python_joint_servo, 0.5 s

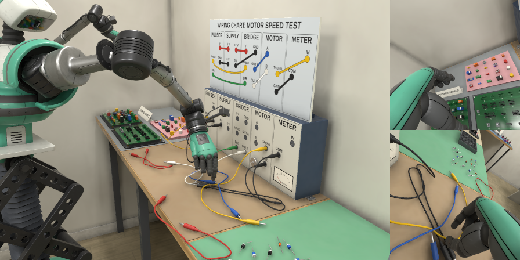R joints -40 113 14 101 75 -82 154, 387 -529 53, 9 -5 -99, -52 -86 0, 7, tips 15 31 124, 15 62 125, 6 44 74, -10 40 67, -21 39 60. L joints 97 40 -61 108 65 -101 58, 511 113 354, 0 0 -100, -100 0 0, 96, tips 15 12 123, 21 -106 124, 4 -106 125, -13 -107 122, -28 -104 102. Torso joints 255. Base. Camera -320 -1164 510, 67 67 -31, 70 -71 -1
right.servo_j([-0.706, 1.973, 0.251, 1.771, 1.303, -1.433, 2.683])
right.gripper.move(0.007)
right.move_thumb(0.015, 0.031, 0.124)
right.move_index(0.015, 0.062, 0.125)
right.move_middle(0.006, 0.044, 0.074)
right.move_ring(-0.010, 0.040, 0.067)
right.move_little(-0.021, 0.039, 0.060)
left.servo_j([1.695, 0.701, -1.065, 1.881, 1.134, -1.760, 1.016])
left.gripper.move(0.096)
left.move_thumb(0.015, 0.012, 0.123)
left.move_index(0.021, -0.106, 0.124)
left.move_middle(0.004, -0.106, 0.125)
left.move_ring(-0.013, -0.107, 0.122)
left.move_little(-0.028, -0.104, 0.102)
torso.move(0.255)
base.move(0.000, 0.000, 0.000)

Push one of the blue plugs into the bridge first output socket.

right.servo_j([-0.872, 2.086, 0.389, 1.627, 1.589, -1.525, 2.927])
right.move_thumb(0.015, 0.031, 0.125)
right.move_index(0.015, 0.063, 0.125)
right.move_middle(0.006, 0.043, 0.074)
